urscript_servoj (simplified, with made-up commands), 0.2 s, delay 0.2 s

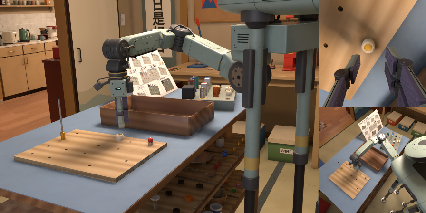R joints 3 109 -86 111 -71 88 56, 482 369 82, 0 -1 -100, 80 -60 1, 40. Torso joints 618. Base. Camera -557 1004 439, 77 -59 -25, -62 -78 -4
servoj([0.0441, 1.8987, -1.4965, 1.9416, -1.2343, 1.5298, 0.9780])
rq_move(171)
set_torso([0.618])
set_base([0.000, 0.000, 0.0000])

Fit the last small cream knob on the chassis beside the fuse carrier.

servoj([0.0070, 1.8765, -1.5410, 1.9290, -1.2759, 1.4941, 0.9916])
set_base([0.000, 0.000, -0.0001])
